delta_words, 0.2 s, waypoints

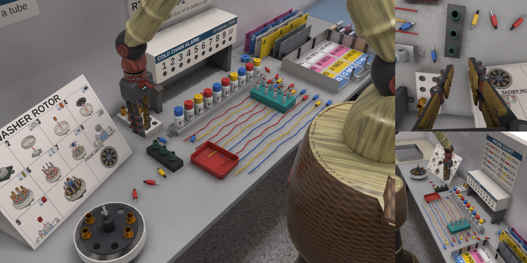R -173 745 891, 1 100 -1, -55 0 -83, 29. Base. Camera 871, 0 65 76, 100 0 0

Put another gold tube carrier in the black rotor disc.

R left 14 down 6 away 64 cw 4 B500500500
